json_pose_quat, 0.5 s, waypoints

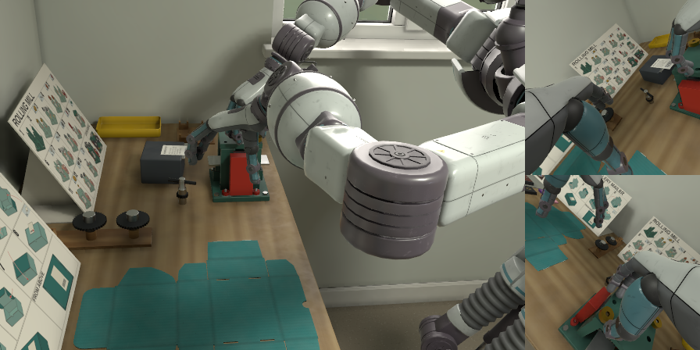R 658 -157 174, 3 3 -100, 83 56 4, 52, tips 13 18 153, 34 90 154, 9 90 154. L 679 80 200, 13 -4 -99, -96 25 -13, 119, tips 21 13 152, 34 -129 154, 9 -130 155. Base. Camera 503 1160 758, 8 -88 -47, -99 -11 5
{"right": {"position": [0.658, -0.157, 0.174], "rotation": [0.007, 0.471, 0.882, 0.018], "gripper": 0.052, "thumb": [0.013, 0.018, 0.153], "index": [0.034, 0.090, 0.154], "middle": [0.009, 0.090, 0.154]}, "left": {"position": [0.679, 0.080, 0.200], "rotation": [0.040, -0.608, 0.791, -0.053], "gripper": 0.119, "thumb": [0.021, 0.013, 0.152], "index": [0.034, -0.129, 0.154], "middle": [0.009, -0.130, 0.155]}, "base": [0.000, 0.000, 0.000]}

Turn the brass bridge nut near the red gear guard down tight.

{"right": {"position": [0.663, -0.130, 0.174], "gripper": 0.045, "thumb": [0.025, 0.026, 0.154]}, "left": {"position": [0.679, 0.081, 0.200], "rotation": [0.040, -0.608, 0.791, -0.054], "thumb": [0.021, 0.012, 0.153], "index": [0.033, -0.130, 0.154]}, "base": [0.000, 0.000, 0.001]}
